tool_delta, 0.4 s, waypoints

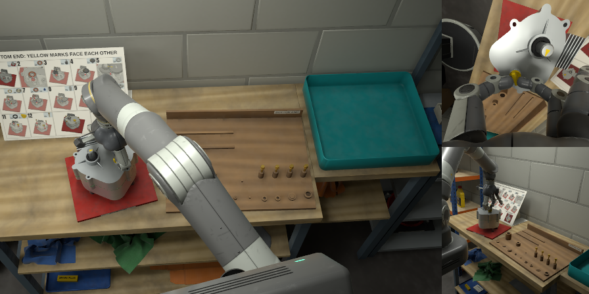R -243 1255 774, 0 100 -1, -50 1 87, 5, tips 0 -16 158, 30 123 158, 0 13 160, -30 125 157. Base. Camera 1441, 4 84 54, 100 -4 0

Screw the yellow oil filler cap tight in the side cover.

R500500500500500581495t500501500i500502498m500500500r500500500 B500500500
